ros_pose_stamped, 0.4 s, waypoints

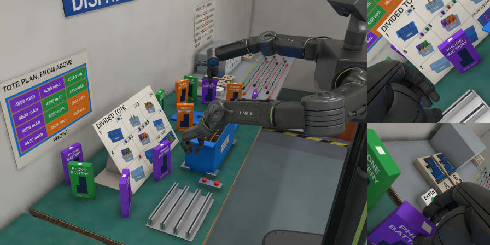R 576 -591 142, 0 0 -100, 3 -100 0, 17, tips 13 22 104, 20 52 105, 5 52 105, -8 36 48, -17 33 45. L 564 280 223, 0 0 -100, -95 31 0, 8, tips 13 -29 104, 20 -49 105, 6 -50 105, -9 -34 56, -18 -32 49. Base. Camera 462 1233 839, 12 -87 -47, -99 -15 2
right_pose: {position: {x: 0.5761, y: -0.5909, z: 0.1420}, orientation: {x: -1.000, y: -0.017, z: 0.002, w: 0.002}}
right_gripper: {position: 0.0167}
right_thumb: {thumb_x: 0.0127, thumb_y: 0.0223, thumb_z: 0.1044}
right_index: {index_x: 0.0197, index_y: 0.0515, index_z: 0.1052}
right_middle: {middle_x: 0.0049, middle_y: 0.0516, middle_z: 0.1050}
right_ring: {ring_x: -0.0081, ring_y: 0.0355, ring_z: 0.0476}
right_little: {little_x: -0.0171, little_y: 0.0326, little_z: 0.0448}
left_pose: {position: {x: 0.5644, y: 0.2796, z: 0.2228}, orientation: {x: 0.589, y: -0.808, z: 0.000, w: 0.002}}
left_gripper: {position: 0.0079}
left_thumb: {thumb_x: 0.0130, thumb_y: -0.0291, thumb_z: 0.1041}
left_index: {index_x: 0.0202, index_y: -0.0492, index_z: 0.1047}
left_middle: {middle_x: 0.0059, middle_y: -0.0501, middle_z: 0.1049}
left_ring: {ring_x: -0.0086, ring_y: -0.0340, ring_z: 0.0558}
left_little: {little_x: -0.0176, little_y: -0.0323, little_z: 0.0494}
base: {forward: 0.0000, left: 0.0000, turn_left: 0.000}

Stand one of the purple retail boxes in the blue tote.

right_pose: {position: {x: 0.5748, y: -0.5816, z: 0.1979}, orientation: {x: -1.000, y: -0.017, z: 0.001, w: 0.002}}
right_gripper: {position: 0.0021}
right_thumb: {thumb_x: 0.0148, thumb_y: 0.0413, thumb_z: 0.0984}
right_index: {index_x: 0.0181, index_y: 0.0410, index_z: 0.1015}
right_middle: {middle_x: 0.0045, middle_y: 0.0424, middle_z: 0.1011}
right_ring: {ring_x: -0.0083, ring_y: 0.0348, ring_z: 0.0480}
right_little: {little_x: -0.0165, little_y: 0.0326, little_z: 0.0451}
left_pose: {position: {x: 0.5644, y: 0.2793, z: 0.2228}, orientation: {x: 0.589, y: -0.808, z: 0.000, w: 0.000}}
left_gripper: {position: 0.0076}
left_thumb: {thumb_x: 0.0130, thumb_y: -0.0298, thumb_z: 0.1039}
left_index: {index_x: 0.0202, index_y: -0.0489, index_z: 0.1047}
left_middle: {middle_x: 0.0058, middle_y: -0.0501, middle_z: 0.1049}
left_little: {little_x: -0.0180, little_y: -0.0324, little_z: 0.0487}
base: {forward: 0.0004, left: 0.0004, turn_left: 0.000}
